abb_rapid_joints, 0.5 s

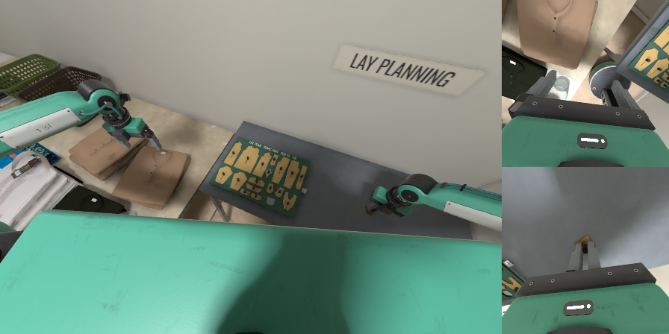R joints 56 86 -97 117 66 -55 71, 359 -475 77, 1 0 -100, -53 -85 0, 11. L joints 69 77 -77 113 -97 85 -144, 486 437 250, 0 0 -100, 0 -100 0, 110. Torso joints 820. Base. Camera 122 5 746, 52 4 -86, 7 -100 0
T_ROB_R: MoveAbsJ [55.8,86.0,-96.6,116.9,66.0,-55.4,70.7], vmax, fine, tool0;
T_ROB_R: g_MoveTo 10.6;
T_ROB_L: MoveAbsJ [68.6,77.2,-76.8,113.0,-97.3,84.7,-144.4], vmax, fine, tool0;
T_ROB_L: g_MoveTo 110.0;
Set_torso [820.3];
Set_base [0.0,0.0,0.0];

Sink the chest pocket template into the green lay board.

T_ROB_R: MoveAbsJ [60.8,72.2,-101.8,124.3,57.3,-63.6,96.8], vmax, fine, tool0;
T_ROB_R: g_MoveTo 0.0;
T_ROB_L: MoveAbsJ [68.6,77.3,-76.8,113.1,-97.3,84.7,-144.4], vmax, fine, tool0;
Set_base [0.0,0.1,0.0];
